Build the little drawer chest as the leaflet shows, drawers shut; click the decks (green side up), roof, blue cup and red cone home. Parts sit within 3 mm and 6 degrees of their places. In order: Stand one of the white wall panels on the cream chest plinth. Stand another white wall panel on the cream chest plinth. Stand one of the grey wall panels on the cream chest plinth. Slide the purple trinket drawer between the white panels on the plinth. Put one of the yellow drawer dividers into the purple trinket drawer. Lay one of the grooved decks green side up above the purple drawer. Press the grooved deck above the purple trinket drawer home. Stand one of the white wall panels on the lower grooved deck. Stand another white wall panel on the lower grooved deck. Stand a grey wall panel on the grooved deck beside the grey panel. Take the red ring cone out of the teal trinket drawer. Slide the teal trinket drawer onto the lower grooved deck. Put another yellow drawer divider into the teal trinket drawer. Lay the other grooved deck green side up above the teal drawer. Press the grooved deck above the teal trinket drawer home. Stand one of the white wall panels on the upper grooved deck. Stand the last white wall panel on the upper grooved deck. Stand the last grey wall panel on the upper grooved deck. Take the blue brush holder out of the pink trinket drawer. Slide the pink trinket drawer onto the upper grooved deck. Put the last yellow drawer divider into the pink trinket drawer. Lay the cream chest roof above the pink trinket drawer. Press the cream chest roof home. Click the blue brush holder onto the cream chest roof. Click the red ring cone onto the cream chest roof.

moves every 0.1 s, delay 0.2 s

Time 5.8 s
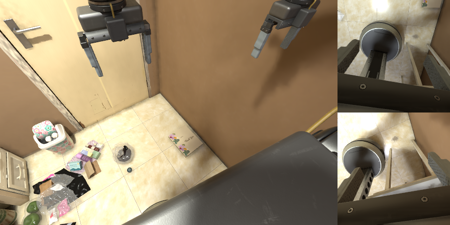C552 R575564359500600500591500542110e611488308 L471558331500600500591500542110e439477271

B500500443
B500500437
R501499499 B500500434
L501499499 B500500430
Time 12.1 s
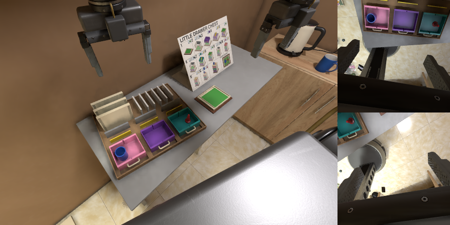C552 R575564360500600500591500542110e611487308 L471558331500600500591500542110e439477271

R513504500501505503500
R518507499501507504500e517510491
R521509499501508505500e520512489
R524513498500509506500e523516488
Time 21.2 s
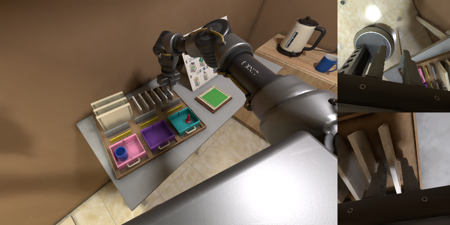C552 R498652402500600500584500554024e532557357 L374577272500600500509500600026e357498213

hold
hold
hold
hold
hold
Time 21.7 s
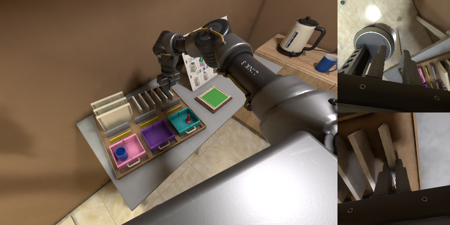C552 R498652402500600500584500554007e532557357 L374577272500600500509500600026e357498213

hold
R500495500
R500488500e503487501
R501479500
R503472499
R509470497
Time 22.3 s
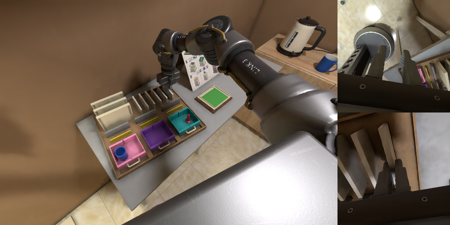C552 R498649402500600500584500554007e533555357 L374577272500600500509500600026e357498213

R517471494500499500500
R528472492500497500500
R536472490499496500500 L501499500
R543479488499496500500
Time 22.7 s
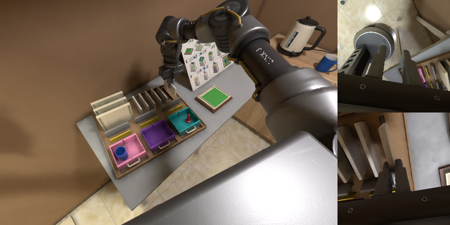C552 R504636400500600500584500555007e544543359 L374576272500600500509500600026e358498213

R547490486499496500500
R551502485500496500500e554492496
R552509485500496500500
R553513484500497499500
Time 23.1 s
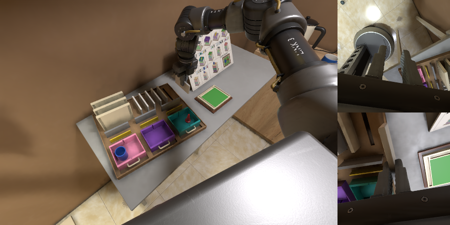C552 R522631395500600500580500560007e564537358 L374576272500600500509500600026e357498213

R552513484499497499500
R548512486499497500500
R542511488500497500500
R530516491500497500500e527515492
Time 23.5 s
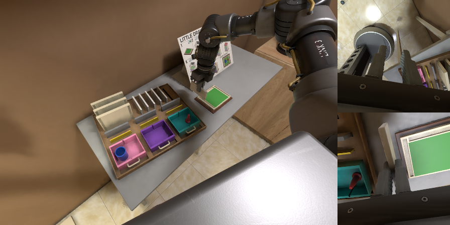C552 R542636389500600500578500563007e583539354 L374577272500600500509500600026e357498213

R518520494
R508521498
R503516500
R500509500
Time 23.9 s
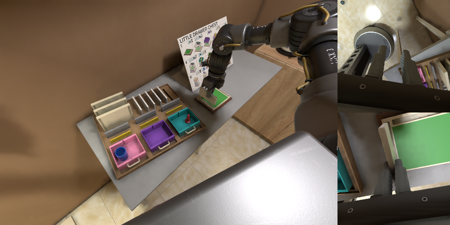C552 R550644386500600500576500565007e591545352 L374577272500600500509500600026e357499213

hold
hold
hold
hold
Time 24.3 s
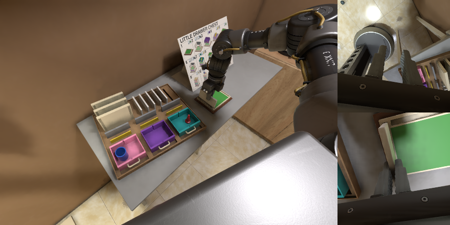C552 R551646386500600500576500565007e591546352 L374577272500600500509500600026e357499213

R500501500
R500502500
R500504499
R500504499
R500505500
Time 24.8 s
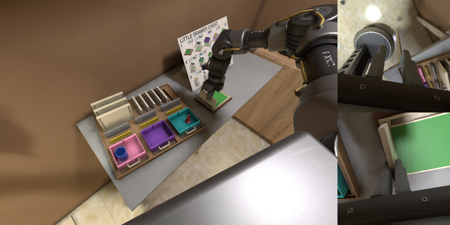C552 R551647386500600500576500565007e591547352 L374577272500600500509500600026e357499213

R500504500
R500505500
R500504500
R500503500
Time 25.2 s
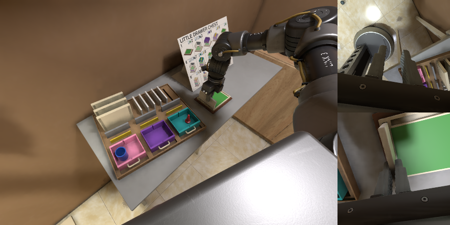C552 R551649386500600500576500565007e590548352 L374577272500600500509500600026e357499213

R500500500
R501500499
hold
hold
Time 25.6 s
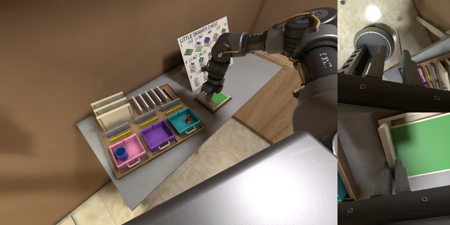C552 R551649386500600500576500565007e590548353 L374577272500600500509500600026e357499213

R500500500
hold
R500500500500500500512
hold
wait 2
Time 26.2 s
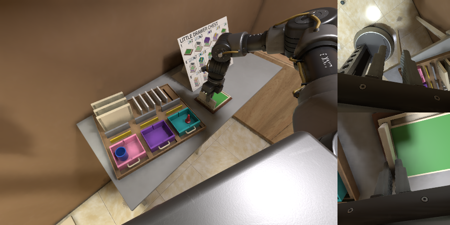C552 R551649386500600500576500565007e590548353 L374577272500600500509500600026e357499213

hold
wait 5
R499494499
R499487499
R500478500
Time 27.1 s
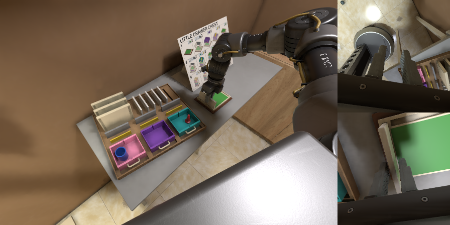C552 R551649386500600500576500565019e591548352 L374577272500600500509500600026e357499213

R499473500500501500505
R491474501
R480480503500501500500
R467489506500502499500
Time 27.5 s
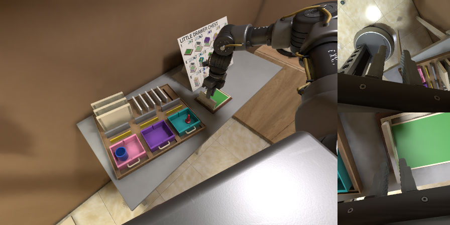C552 R549640386500600500577500564019e592543352 L374577272500600500509500600026e357499213

R456494509500503499500
R447498509500504500500e451499514
R444498510500504500500e448499512
R443498509500504500500e445501510
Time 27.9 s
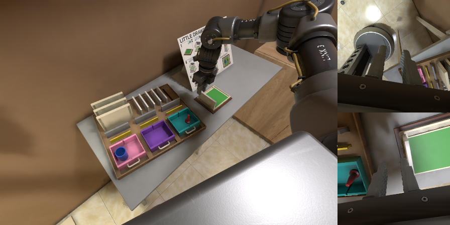C552 R534636389501600500579500561024e578542356 L374577272500600500509500600026e357498213

R443497509500504500500e444503507
R443497510500504500500e442502503
R444498510500504500500
R446497510501503500500
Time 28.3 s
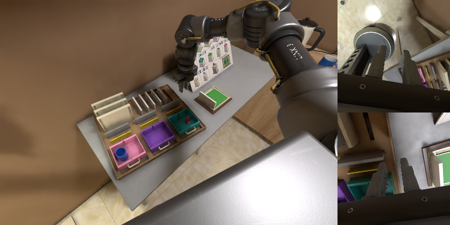C552 R514636393501600499582500558024e562543359 L374578272500600500509500600026e357499213

R453498508501503501500
R465506506
R477514504500502500500
R489518502
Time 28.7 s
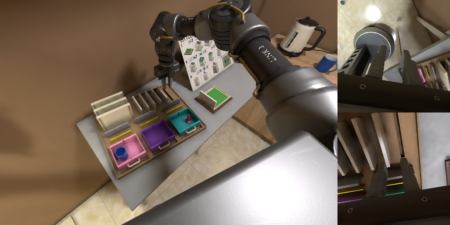C552 R494634396501600500584500554024e539544358 L374577272500600500509500600026e358498213

R496516501
R501509501
R501503500
hold
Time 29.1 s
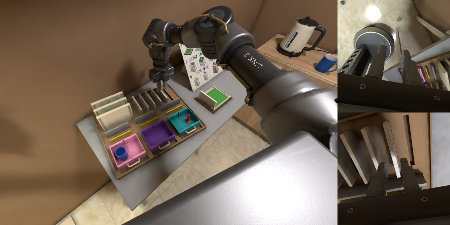C552 R490641397501600499585499553024e530550356 L374577272500600500509500600026e357498213

hold
R500500500
R500503500
R500508500500500501500
R500515500
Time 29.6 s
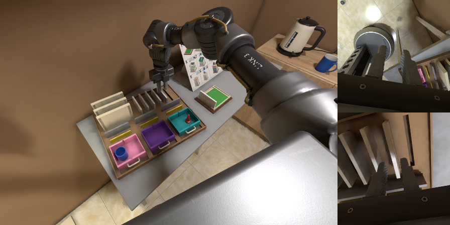C552 R490641397501600500585499553024e530550356 L374577272500600500509500600026e357498213

R501522500
R500524500
R500520500
R500513500
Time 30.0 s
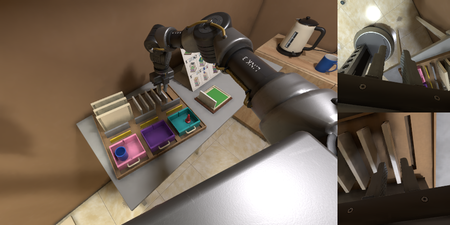C552 R490646397500600499585500553024e530554356 L374577272500600500509500600026e357498213

hold
R500501500
hold
R500500500501499500476
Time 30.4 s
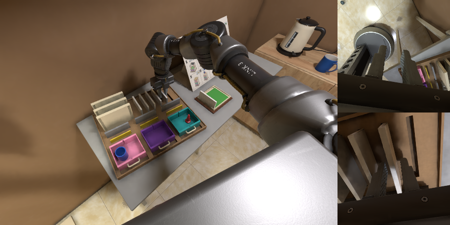C552 R490652397500600499585500553024e529558356 L374577272500600500509500600026e357498213

R500500500
hold
hold
hold
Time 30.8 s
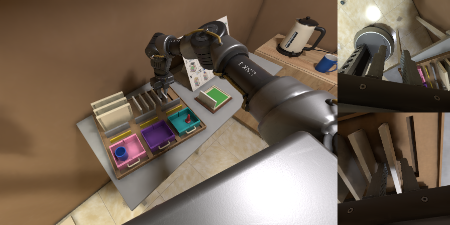C552 R490652397500600500585500553024e529558356 L374577272500600500509500600026e357498213

hold
hold
hold
hold
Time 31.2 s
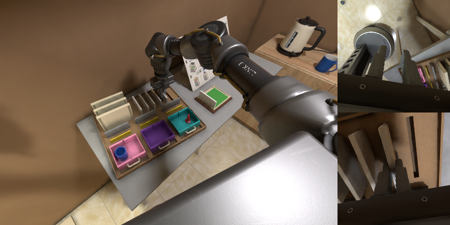C552 R490652397500600500585500553007e529558356 L374577272500600500509500600026e357498213

hold
R500494500
R500487500
R501476500
R503469500e508475503
R512468502
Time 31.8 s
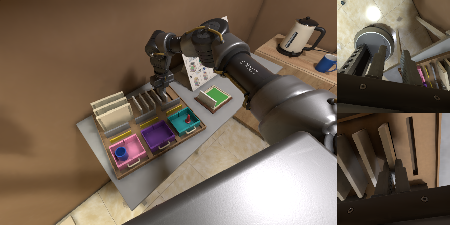C552 R490648397500600500584500553007e530555356 L374577272500600500509500600026e357498213

R524473503499499500500
R540480505
R549483506499498500500
R556484507500497500500
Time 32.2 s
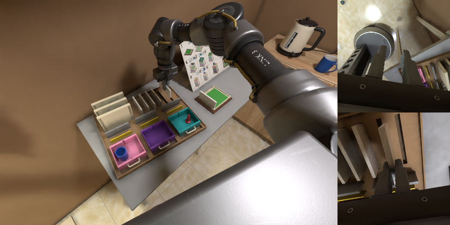C552 R498637398500600500584500554007e540546358 L374577272500600500509500600026e357499213

R557485507500497500500
R558487507500497500500e548486498
R558491506
R558495507500497500500
